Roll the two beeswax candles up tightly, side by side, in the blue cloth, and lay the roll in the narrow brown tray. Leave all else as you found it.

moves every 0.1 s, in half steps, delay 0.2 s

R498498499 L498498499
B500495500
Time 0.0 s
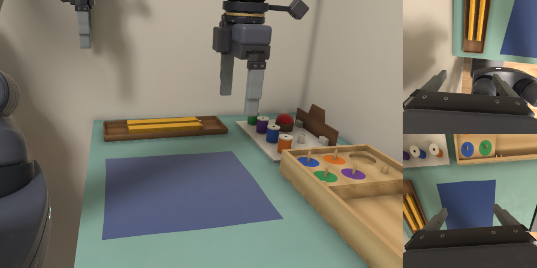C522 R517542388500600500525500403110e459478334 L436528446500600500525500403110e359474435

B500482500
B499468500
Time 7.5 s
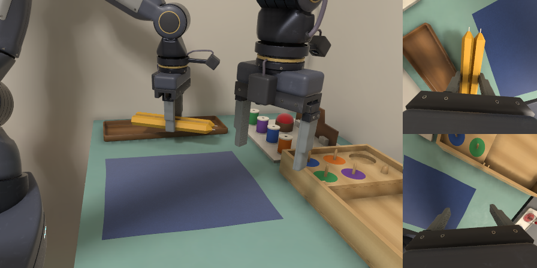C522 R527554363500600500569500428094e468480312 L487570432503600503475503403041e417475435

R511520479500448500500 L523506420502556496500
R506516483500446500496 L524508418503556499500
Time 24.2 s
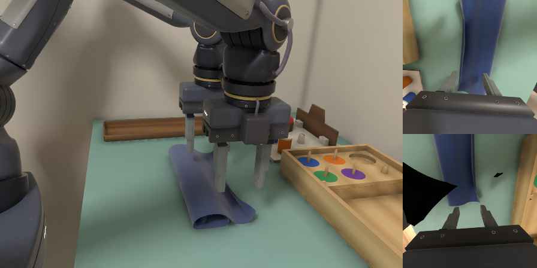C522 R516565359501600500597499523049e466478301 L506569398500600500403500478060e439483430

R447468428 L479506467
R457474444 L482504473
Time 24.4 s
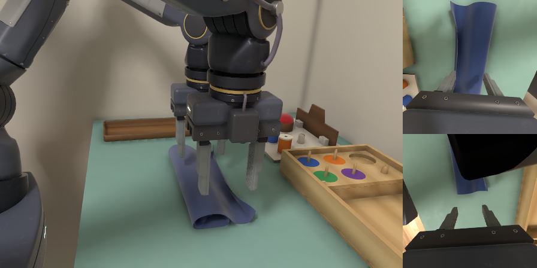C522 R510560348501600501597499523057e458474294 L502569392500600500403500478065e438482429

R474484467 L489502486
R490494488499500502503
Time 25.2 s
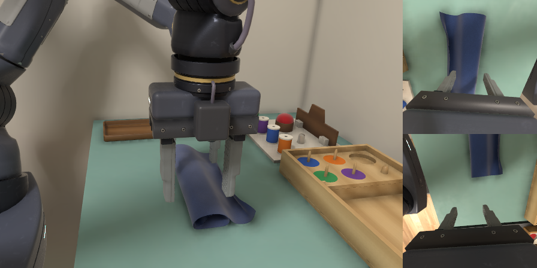C522 R501555336500600500597500523060e446471285 L499570387500600500403500478065e438481427

L502518501
L504536502
L504544502
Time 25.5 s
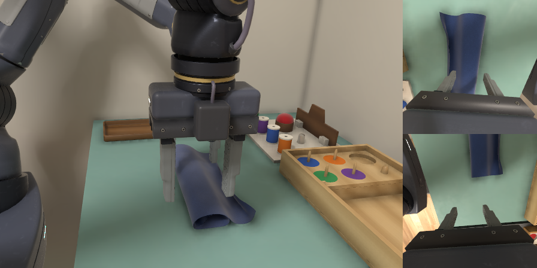C522 R501555336500600500597500523060e446471285 L499570387500600500403500478065e438481427

L502534501500500500496
L499524502
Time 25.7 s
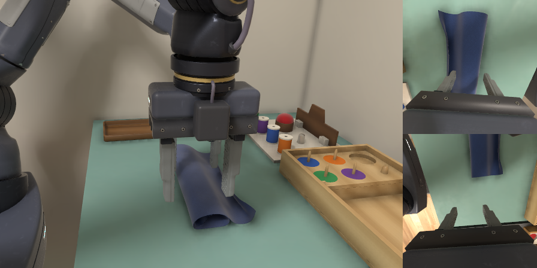C522 R501555336500600500597500523060e446471285 L499574387500600500403500478065e440483427

L497514501
L497508501
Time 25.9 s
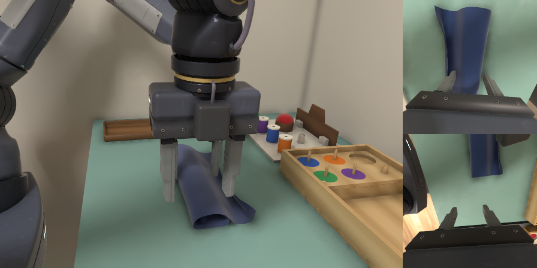C522 R501555336500600500597500523060e446471285 L500577387500600500403500478065e442484427

L498502499500500500496
hold
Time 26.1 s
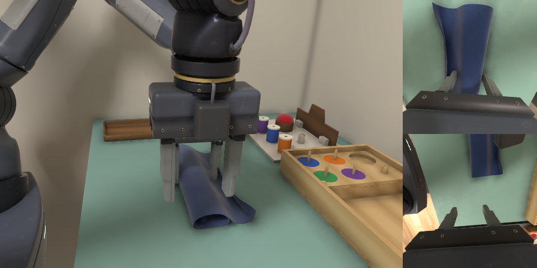C522 R501555336500600500597500523060e446471285 L500579387500600500403500478061e442484427

L498498499500500500496
hold
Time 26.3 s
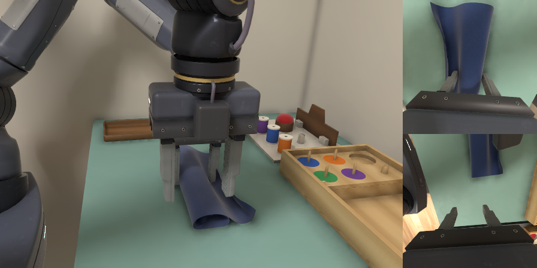C522 R501555336500600500597500523060e446471285 L499580387500600500403500478057e443484427

L497498501500500500496
hold
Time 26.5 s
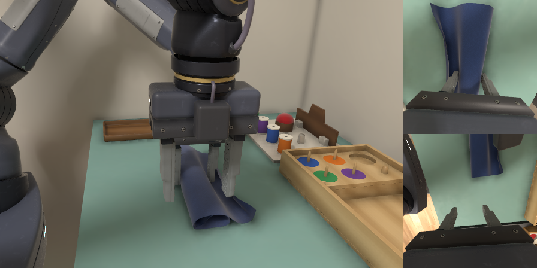C522 R501555336500600500597500523060e446471285 L500580387500600500403500478053e443484427

L498500499500500500496
L498502499
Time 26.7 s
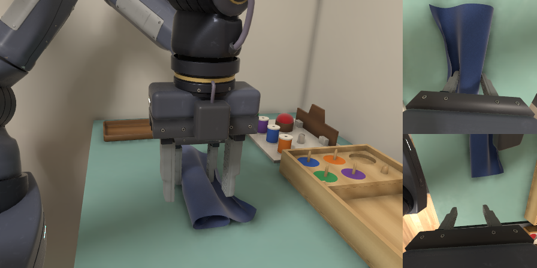C522 R501555336500600500597500523060e446471285 L500580387500600500403500478050e443484427

L500504500500500500496
L499504502
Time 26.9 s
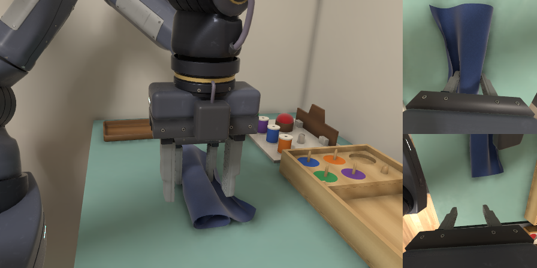C522 R501555336500600500597500523060e446471285 L499580387500600500403500478048e443484427

L499506502500500500496
hold
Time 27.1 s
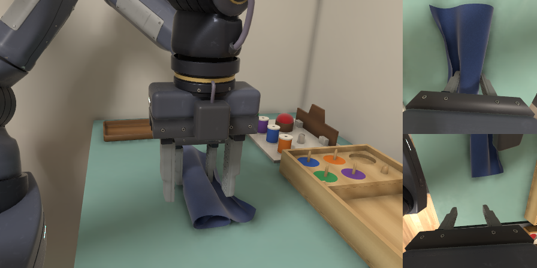C522 R501555336500600500597500523060e446471285 L500580387499600500403499478046e443484427

hold
L497506501
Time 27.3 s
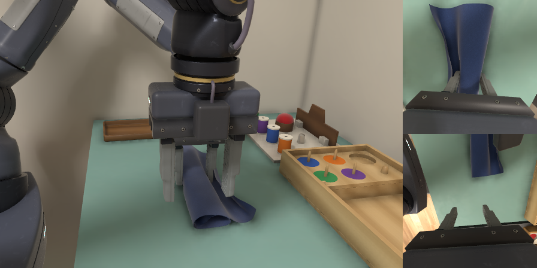C522 R501555336500600500597500523060e447471285 L500580387499600500403499478046e443485427

hold
hold
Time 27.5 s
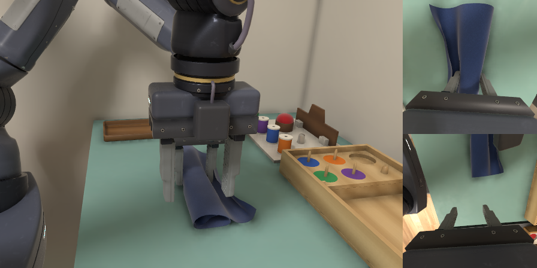C522 R501555336500600500597500523060e447471285 L500580387499600500403499478046e443485427

L497506501498500508500
L497506501497500514500
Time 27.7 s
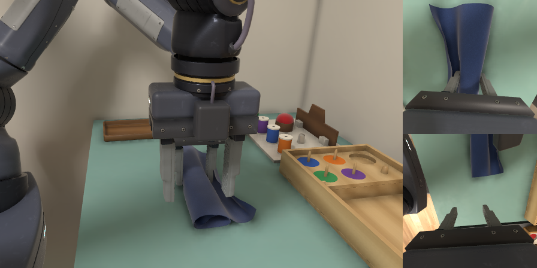C522 R501555336500600500597500523060e447471285 L500580387499600500403499477046e443485427

L497506501500500504506
L497504501503500490506
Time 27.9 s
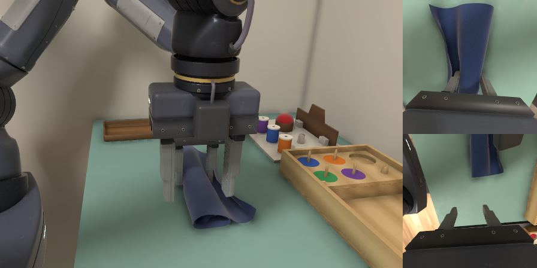C522 R501555336500600500597500523060e447471285 L500580387498600499403498477045e444485427

L497504501504500479500
L497502501503500481500
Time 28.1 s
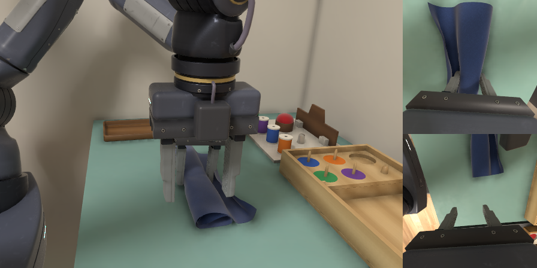C522 R501555336500600500597500523060e447471285 L500580387495600499403494477044e445486427

L497502501502500496506
L498502499499500511500
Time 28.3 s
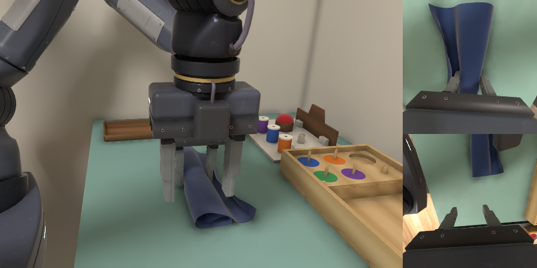C522 R501555336500600500597500523060e446471285 L500580387502600500403502477044e443484427

hold
L497502501498500504500
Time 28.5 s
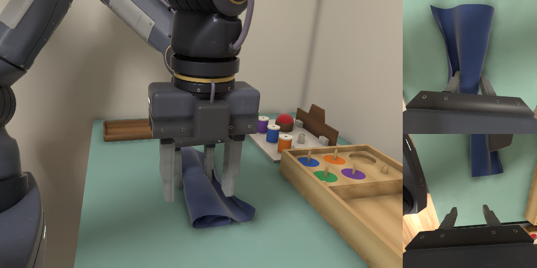C522 R501555336500600500597500523060e447471285 L500580387505600501403505478044e441483426

hold
hold
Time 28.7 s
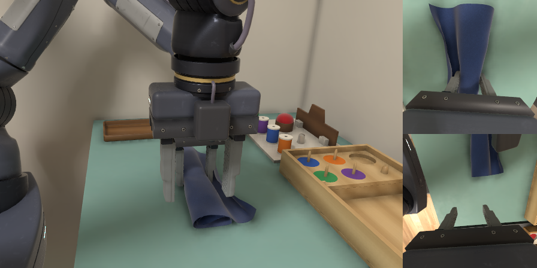C522 R501555336500600500597500523060e447471285 L500580387500600500403500477044e443485427

L497492501500500500507
L497480501
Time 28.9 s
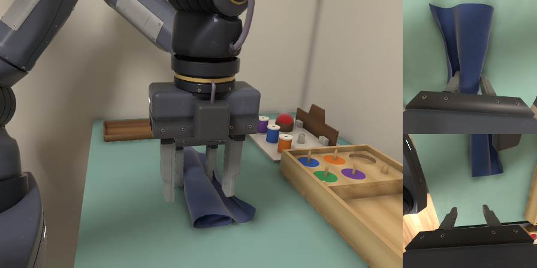C522 R501555336500600500597500523060e447471285 L500580387500600500403500477044e443484427

L498462499500498500500
L497450501500496500500
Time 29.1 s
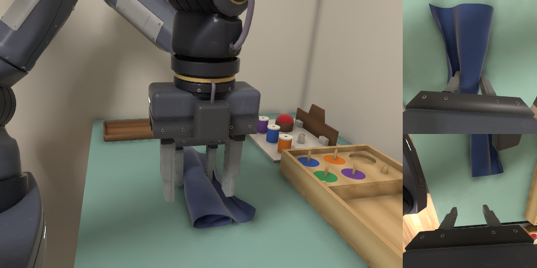C522 R501555336500600500597500523060e446471285 L499580387500600500403500477044e443484427

L495450511500486500500
L493460523500474500500
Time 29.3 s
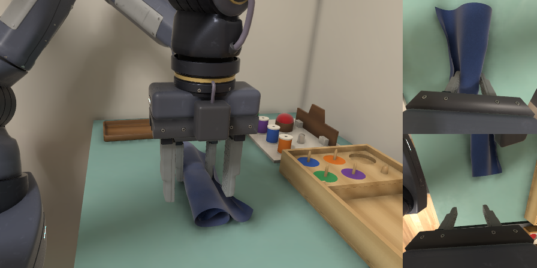C522 R501555336500600500597500523060e446471285 L499577387500600500403500477044e441483427

L490476533500460500500
L486488540500450500500
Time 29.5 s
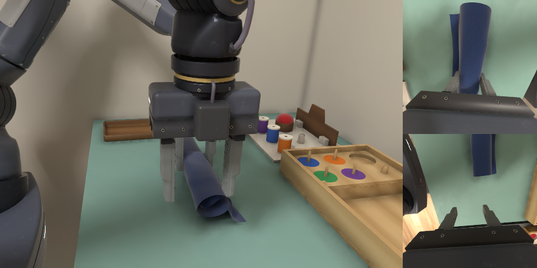C522 R501555336500600500597500523060e446471285 L499573387500600500403500475044e439482427

L483494543500444500500
L484494545500442500500e473492513
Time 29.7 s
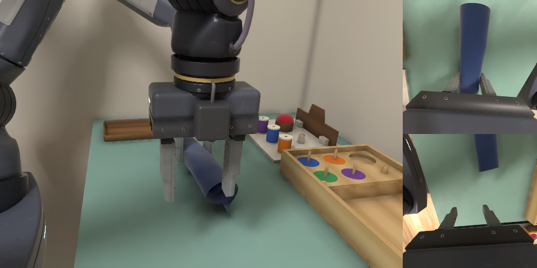C522 R501555336500600500597500523060e446471285 L498569391500600500408500460044e436480428

L484496545502442501500
L485496546502442501500
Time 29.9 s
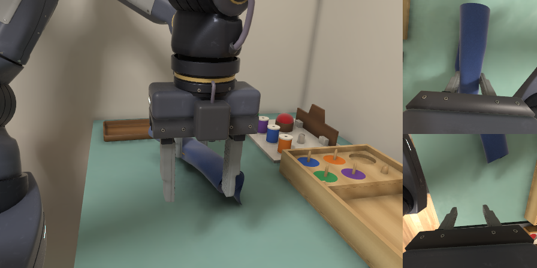C522 R501555336500600500597500523060e446471285 L497569394500600500415500448044e433479428

L485496546500442500500
L482498549500442500500
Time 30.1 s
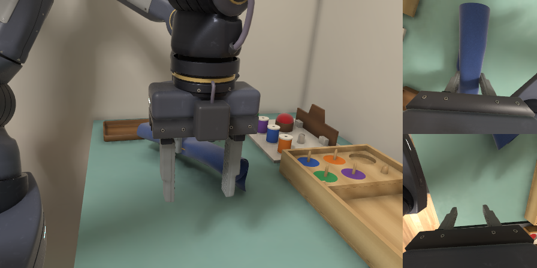C522 R501555336500600500597500523060e446471285 L496568399500600500427500431044e430478430

L481502555500442500500
L481504560500442500500
